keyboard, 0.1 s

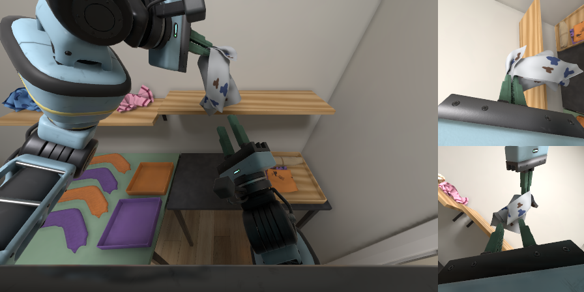R 19 188 275, -31 -39 87, 55 -82 -17, 32. L -30 55 380, 53 35 77, -20 94 -28, 3. Base. Head 0 42. Camera 680, 0 67 74, 100 0 0

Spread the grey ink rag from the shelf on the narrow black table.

R> a1 r2 k2 q2 j2
